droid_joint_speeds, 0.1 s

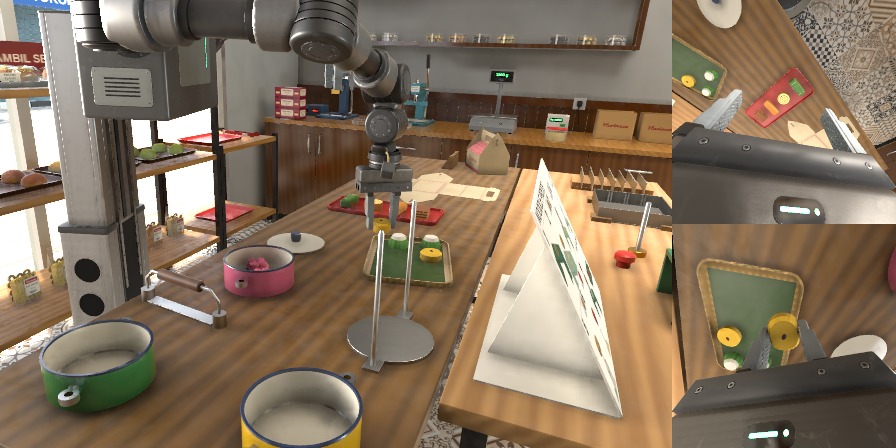R joints 92 14 -116 82 -65 5 55, 563 -140 111, 1 0 -100, -97 -25 -1, 39. L joints 140 35 -128 126 -62 29 -170, 430 259 375, 0 -1 -100, -26 97 -1, 110. Torso joints 859. Camera 505 -1145 436, -4 95 -31, 100 5 3

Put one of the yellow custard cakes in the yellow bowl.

[0.10, 0.63, 0.05, 0.80, -0.09, -0.23, 0.22, 0.65, 0.00, -0.01, 0.00, 0.00, 0.00, 0.00, 0.00, 0.00, 0.000]
